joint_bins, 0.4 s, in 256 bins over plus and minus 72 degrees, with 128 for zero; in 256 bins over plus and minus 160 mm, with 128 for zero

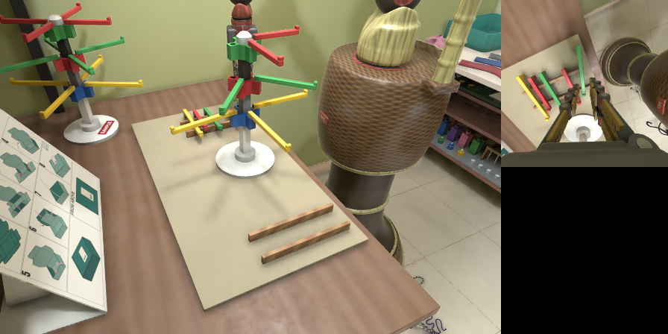R joints 20 15 27 115 2 23 -103, 440 -148 144, -1 2 -100, -99 16 1, 23. Torso joints 261. Base. Camera 685 897 634, -20 -76 -62, -97 25 0

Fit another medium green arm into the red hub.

132 136 132 123 129 122 119 43 128 128 128 128
